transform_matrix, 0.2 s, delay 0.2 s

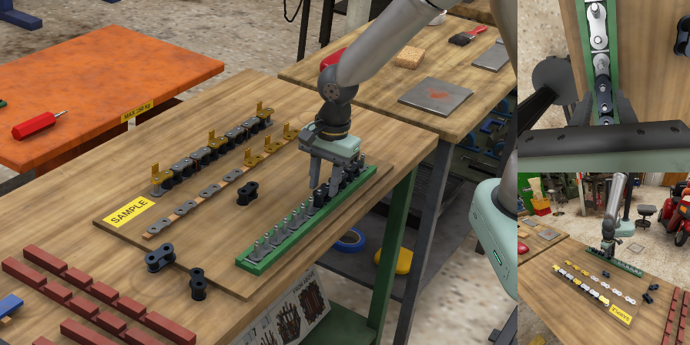R 445 -73 64, 0 0 -100, 79 -61 0, 34. Camera 727 1237 887, -10 -85 -52, -99 7 8
matrix: 0.609 0.793 -0.002 0.445 0.793 -0.609 0.001 -0.073 -0.001 -0.002 -1.000 0.064; gripper: 0.034

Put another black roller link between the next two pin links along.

matrix: 0.608 0.794 -0.003 0.492 0.794 -0.608 0.001 -0.080 -0.001 -0.003 -1.000 0.116; gripper: 0.042
